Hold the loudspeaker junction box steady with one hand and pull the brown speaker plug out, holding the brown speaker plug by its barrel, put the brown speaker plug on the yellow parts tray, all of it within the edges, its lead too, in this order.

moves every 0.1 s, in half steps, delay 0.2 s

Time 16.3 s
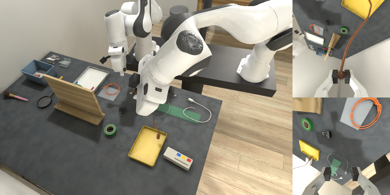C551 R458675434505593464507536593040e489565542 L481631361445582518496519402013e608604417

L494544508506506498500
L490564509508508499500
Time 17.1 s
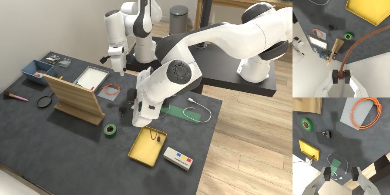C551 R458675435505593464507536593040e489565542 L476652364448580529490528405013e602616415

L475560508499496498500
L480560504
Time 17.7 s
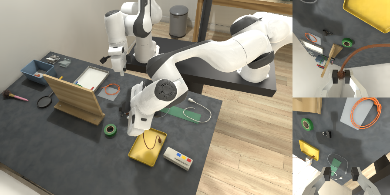C551 R458675434505593464507536593040e489565542 L469671366449581528492528404013e596626416

L509558501501498497500
L512552505
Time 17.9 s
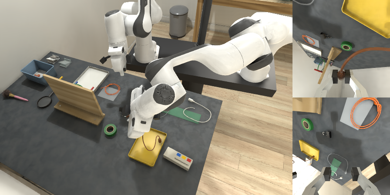C551 R458675435505593464507536593040e489565542 L469677367449582528493528404013e596628416

L512546505500498500500e514504485
L514544504500496500500e516504484
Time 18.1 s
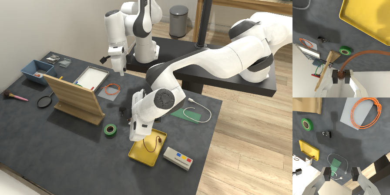C551 R458675435505593464507536593040e489565542 L469684367450582528494529404013e597629415

L516542503
L518538503499498498500
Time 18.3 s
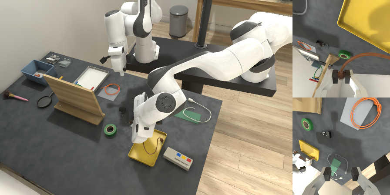C551 R458675435505593464507536593040e489565542 L471690368450582527495529404013e599629413

L516534499499496498500
L516528497497496499500
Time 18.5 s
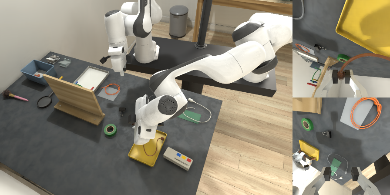C551 R458675435505593464507536593040e489565542 L472693368450582527496529404013e600629412

L518524496496498499500
L517516495494498500500
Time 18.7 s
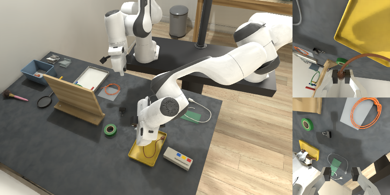C551 R458675435505593464507536593040e489565542 L474697368450583526497528404013e601629411

L516514491493498498500
L516516491495500497500
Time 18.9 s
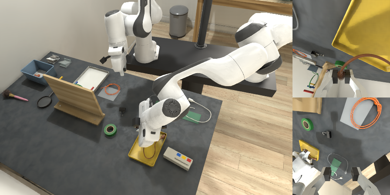C551 R458675434505593464507536593040e489565542 L476700368450583524498527404013e602628410

L518518492497502497500
L520518490497504497500
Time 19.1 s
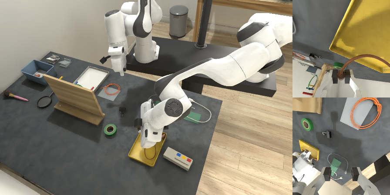C551 R458675435505593464507536593040e489565542 L478701367450584521499524403013e603627410

L518520490496506495500
L516522491498506492500
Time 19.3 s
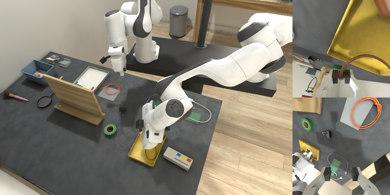C551 R458675434505593464507536593040e489565542 L480703366451585521499523403013e604627409

L516520491499506492500
L514516491499506492500
